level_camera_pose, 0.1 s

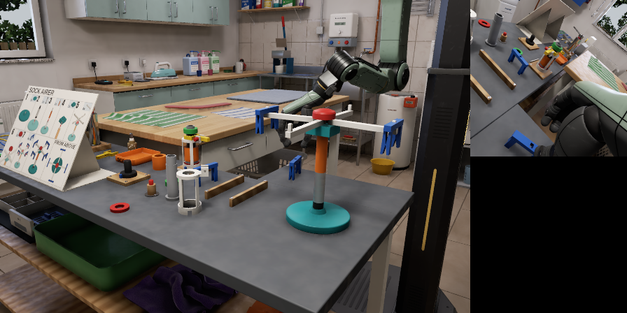R 187 289 1133, 0 100 0, -91 0 41, 33, tips 19 30 149, 30 82 150, 8 82 150, -13 48 80. Base. Camera 402, 0 28 96, 100 0 0
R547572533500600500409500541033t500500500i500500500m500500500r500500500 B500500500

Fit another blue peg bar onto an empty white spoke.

R547578533500600500410500544028t500501500i500498500m500497500r500501499
